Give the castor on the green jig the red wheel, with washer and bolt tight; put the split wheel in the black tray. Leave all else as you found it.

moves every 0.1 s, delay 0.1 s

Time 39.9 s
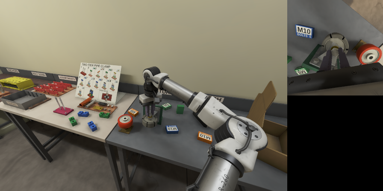C530 R507591367500600500411500454023e566556301

hold
R500500500499512500500
R500500500500533500500
R500500500500550500500
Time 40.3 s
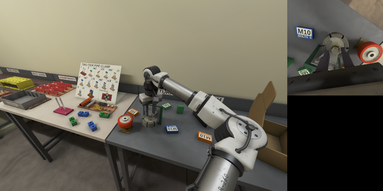C530 R507591367500600500407500464033e565556301

R500500499500557500500e499482493
R500500500500558500500
R500500500500558500500
R500501500500558500500
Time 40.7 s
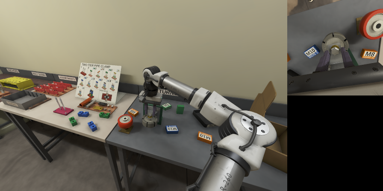C530 R507591367500600500408500540033e565550299

R500501500500558500500
R500500500500558500500e498489496
R500499500500558500500e499496499
R500500500500558500500
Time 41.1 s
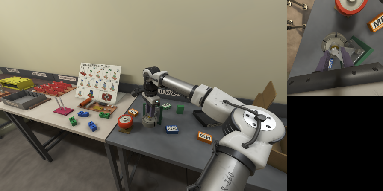C530 R507591367500600500465500594033e564544297

R500501500500558500500e500502501
R500500500500558500500
R500500500500558500500e501505502
R500500500500559499500e500501501
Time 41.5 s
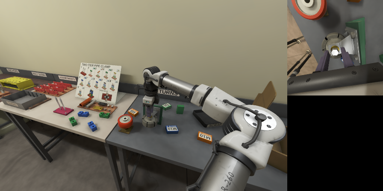C530 R507591367500600500544500590033e564544297

R500501500500558500500e500502501
R500501500500558500500e500500500
R500500500500558500500e500498499
R500500500500558500500e501502501
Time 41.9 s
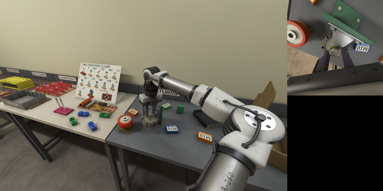C530 R507591367500600500595500531033e564544297

R500500500500558500500
R500501500500558500500e500499499
R500500500500558499500e499499500
R500500500500558500500e499499500
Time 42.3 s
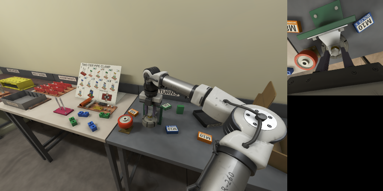C530 R507592367500600500588500453033e564543296

R500500500500558500500e500502501
R500500500500558500500
R500500500500558500500e501503501
R500500500500547500500e501505502
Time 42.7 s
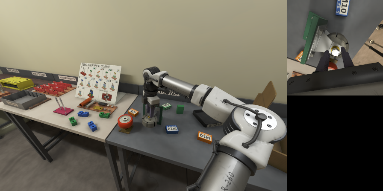C530 R507592367500600500527500404033e563543296

R500501500500525500500
hold
hold
R500500500500500500467
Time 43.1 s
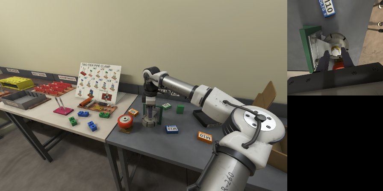C530 R507592367500600500495500400033e564544297

R500500500
hold
hold
hold
hold
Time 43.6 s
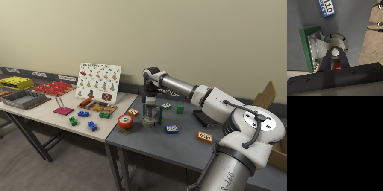C530 R507592367500600500495500400020e564544297

R500500500500489500500
R500499500500469500500
R500499500500454500500
R500498500500449500500
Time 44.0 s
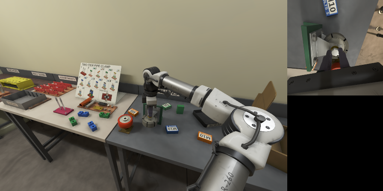C530 R507592367500600500513500401020e564546297

R500498500500448500500
R500498500500448500500
R500497500500448500500
R500497500500448500500e500504502
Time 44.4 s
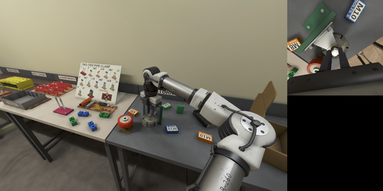C530 R507591367500600500575500434020e565551299

R500497500500447500500e500501501
R500496500500447500500
R500496500500458500500
R500496500500478500500
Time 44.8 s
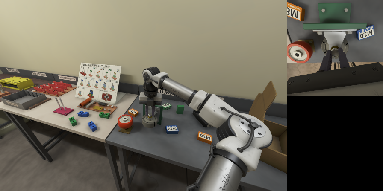C530 R507592367500600500600500500020e565553300

hold
hold
R500496500500481500500e498488497
R500496500500462500500e498490498
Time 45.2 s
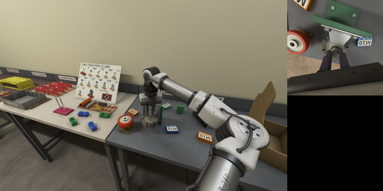C530 R507592367500600500598500520020e565555300

R500496500500452500500
R500496500499452500500e499500501
R500496500499451500500e499495499
R500496500500451500500e498497501
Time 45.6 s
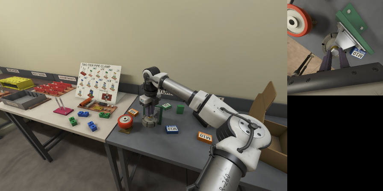C530 R506592367500600500571500570020e565553300

R500496500500451500500e499500501
R500496500499451500500e499496499
R500496500500451500500e499497500
R500496501500454500500
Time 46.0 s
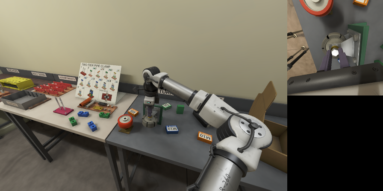C530 R506591367500600500511500599020e565553300

R500496501499469500500
hold
hold
hold
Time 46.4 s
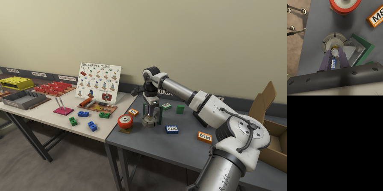C530 R506591367500600500467500594020e565554300

R500496500500481500500e499491497
R500496501500462500500e499491497
R500496501500452500500
R500496501500452500500e498497501
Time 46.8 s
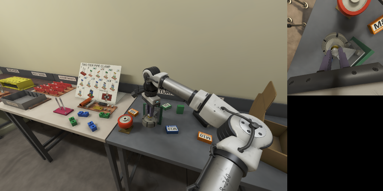C530 R507591367500600500445500583020e565553300

R500496501500451500500e499495499
R500496501500451500500e499499501
R500496501500451500500e499504503
R500496501500451500500e499496499
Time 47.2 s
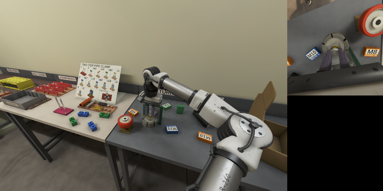C530 R507591367500600500405500531020e565553300

R500496501500451500500e499495499
R500496501500454500500e499500501
R500496501500470500500
R500496501500487500500
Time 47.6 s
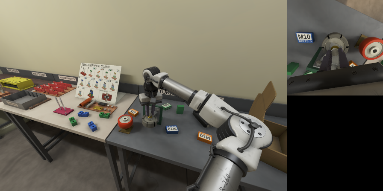C530 R507591367500600500406500465020e565553300

hold
hold
R500496501500501500513
hold
hold
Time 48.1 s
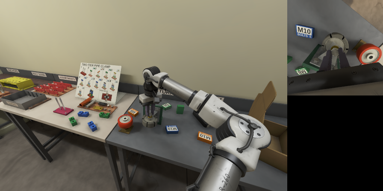C530 R507591367500600500411500454020e565554300

hold
hold
hold
R500501499500504500500
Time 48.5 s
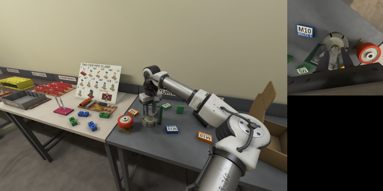C530 R507590367500600500411500455033e565553300

R500501499500522500500
R500501500500543500500
R500500500500556500500
R500500500500558500500
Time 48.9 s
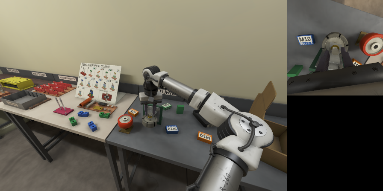C530 R506590367500600500400500492033e565552300

R501500500500558500500
R500501500500558500500
R500500500500558500500
R500500500500558500500e499494498
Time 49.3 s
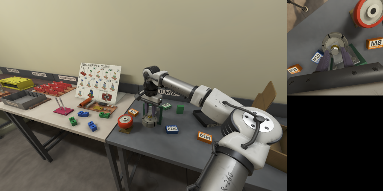C530 R507591367500600500425500566033e564546297

R500500500500558500500
R500501500500558500500e501503501
R500500500500558500500
R500500500500558500500e501504501
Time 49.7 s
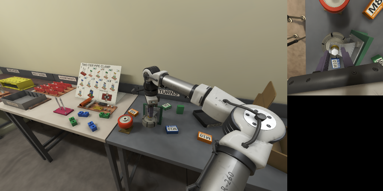C530 R507591367500600500496500600033e564543297

R500500500500558500500e501502500
R500501500500558500500e500501500
R500500500500558500500e500500500
R500500500500558499500e499498500
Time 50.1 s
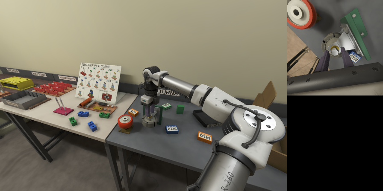C530 R507591367500600500569500572033e564544297

R500500500500558499500e501503501
R500501500500558500500
R500501500500558500500e501502500
R500500500500558500500e500500500
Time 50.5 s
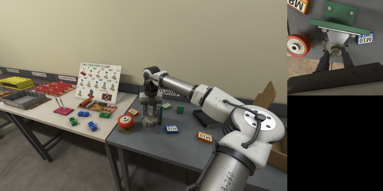C530 R507591367500600500600500500033e564544297

R499500500500558500500e499497499
R500500500500558500500e500500500
R500500499500558499500e500499500
R500500500500558500500e500502501
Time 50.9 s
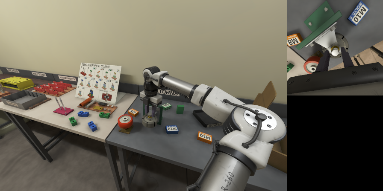C530 R507591367500600500570500428033e564543297

R500500500500558500500e500500500
R500500500500555500500
R500500500500536500500
R500500500500515500500
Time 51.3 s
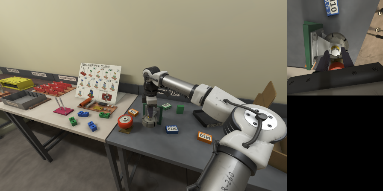C530 R507591367500600500500500400033e563543296

hold
R501500500500500500467
hold
R500500500
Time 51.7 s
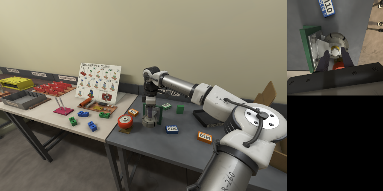C530 R507591367500600500494500400032e563542296

hold
hold
hold
R500500500500497500500
R500500500500481500500
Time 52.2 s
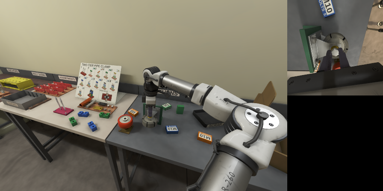C530 R507591367500600500495500400020e563542296

R500500500500463500500
R500499500500452500500
R500499500500450500500
R500498500500449500500e502517507
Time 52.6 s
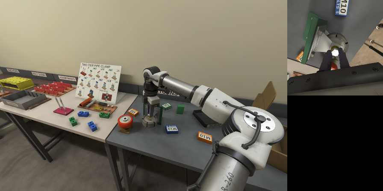C530 R507591367500600500544500410020e564545297

R500498500500449500500
R500498500500450500500
R500497500500450500500
R500497500500450500500e500500501
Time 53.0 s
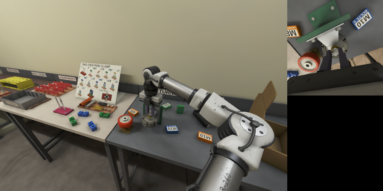C530 R507591367500600500591500459020e565551299

R500497500500453500500e499495499
R500497500500469500500
hold
hold
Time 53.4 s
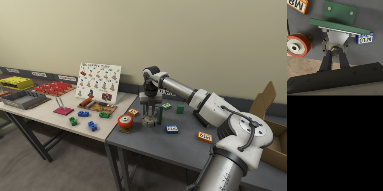C530 R507591367500600500599500511020e565552300

hold
R500497500500481500500
R500497500500462500500
R500497500500451500500e499497500
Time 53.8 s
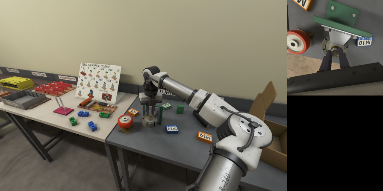C530 R507591367500600500596500528020e565552300

R500497500500450500500
R501497500500450500500e499499501
R501497500500450500500e499495499
R501497500500450500500
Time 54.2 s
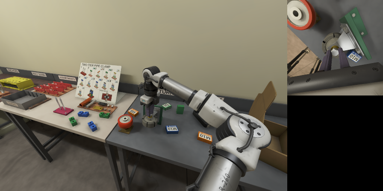C530 R506591367500600500556500583020e565553300

R501497500500450500500
R501497500500450500500e500498499
R501497500500453500500e499493498
R501497501500469500500
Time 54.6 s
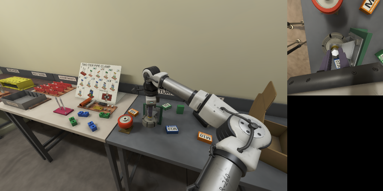C530 R506591367500600500491500600020e565553300

R501497501500487500500
hold
hold
R501497501500481500500
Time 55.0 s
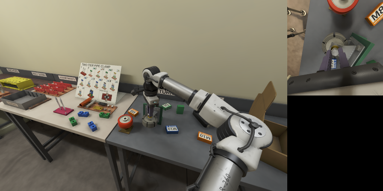C530 R506591367500600500471500596020e565553300

R501497501500462500500e499497500
R501497501500451500500e498493499
R501497501500450500500
R501497501500450500500
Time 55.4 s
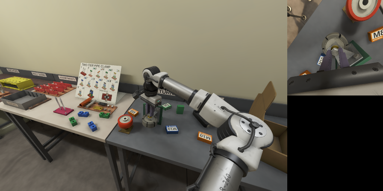C530 R506591367500600501428500570020e565552300

R501497501500450500500e499497500
R500497501500450500500
R500497501500450500500e498499502
R500497501500450500500
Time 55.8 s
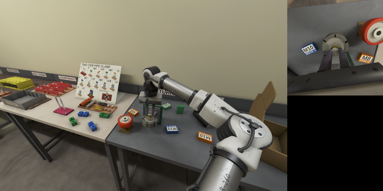C530 R507591367500600500400500508020e565553300

R500497501500453500500
R500497501500469500500
R500497501500487500500
hold
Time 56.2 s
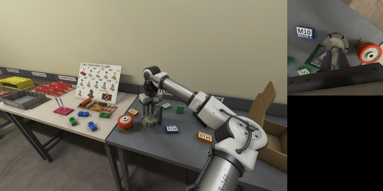C530 R507591367500600500410500456020e565556301

hold
R500497501500500500513
hold
hold
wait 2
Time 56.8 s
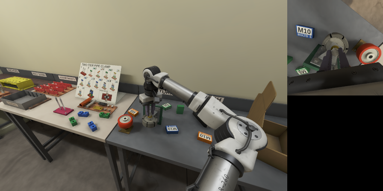C530 R507590367500600501411500455027e566556301

hold
R500501500499504500500
R500501500499523500500
R500500500500543500500
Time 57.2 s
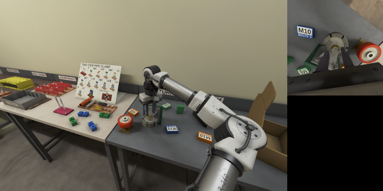C530 R507590367500600500409500459033e565556301

R500500499500555499500
R500500499500558500500
R500500500500558500500
R500500500500558500500
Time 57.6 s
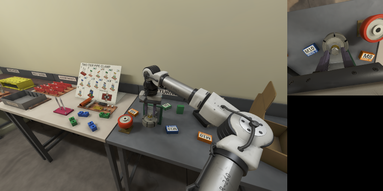C530 R507590367500600500405500532033e565551300

R500500500500558500500
R500501500500558500500e497482493
R500500500500558500500e498489496
R500500500500558500500e499495498
